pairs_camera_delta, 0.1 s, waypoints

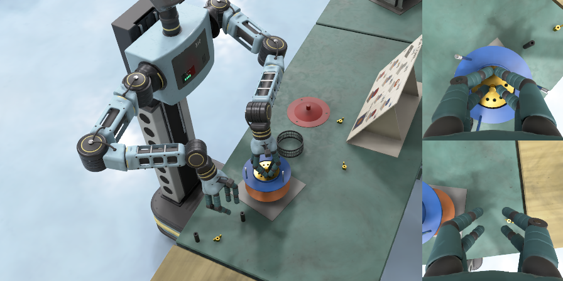R 53 204 1619, 44 75 49, -58 66 -49, 30, tips 18 -23 131, 19 23 131, -19 23 131, -19 -23 131. L 189 101 1712, 17 86 47, -98 19 1, 0, tips 19 10 130, 19 -6 130, -19 -13 131, -19 13 131. Base. Camera 2292, -13 -66 -74

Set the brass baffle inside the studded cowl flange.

R: position x=+13 y=+12 z=-4 rotation rx=+0.2 ry=+0.2 rz=+0.5 thumb thumb_x=+0 thumb_y=+0 thumb_z=+0 index index_x=+0 index_y=+1 index_z=+0 middle middle_x=+0 middle_y=+0 middle_z=+0 ring ring_x=+0 ring_y=+0 ring_z=+0 | L: position x=+0 y=+0 z=+0 rotation rx=-0.7 ry=-0.3 rz=-0.4 grip=+20 thumb thumb_x=+0 thumb_y=+12 thumb_z=+1 index index_x=+0 index_y=-14 index_z=+1 middle middle_x=+0 middle_y=-6 middle_z=+0 ring ring_x=+0 ring_y=+6 ring_z=+0 | base forward=+0 left=+0 turn_left=+0.0
